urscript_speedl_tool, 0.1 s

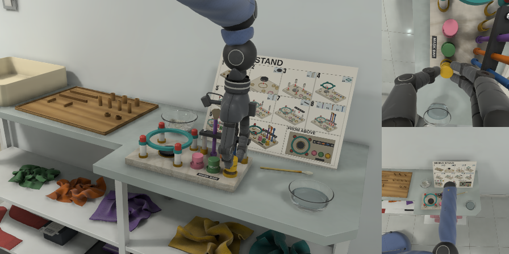R 117 442 840, 0 100 1, 40 -1 92, 20, tips 0 -22 176, 15 20 178, -15 22 178. Base. Camera 518, 1 40 92, 100 -3 0

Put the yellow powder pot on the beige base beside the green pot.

speedl(in_tool([0.008, -0.003, 0.023, 0.00, 0.00, 0.00]), a=5)
rq_move(246)
set_thumb([0.000, 0.000, 0.000])
set_index([0.000, 0.000, 0.000])
set_middle([0.000, 0.000, 0.000])
set_base([0.000, 0.000, 0.00])
